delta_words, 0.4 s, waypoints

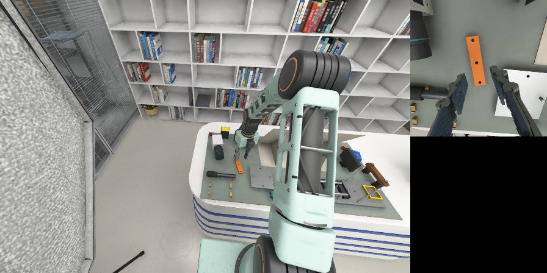R 200 686 514, 0 100 -1, 97 0 26, 44. Base. Camera 786, 0 72 70, 100 0 0

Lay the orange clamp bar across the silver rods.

R left 5 down 27 away 1 tipaway 1 cw 5 open 3 B500500500
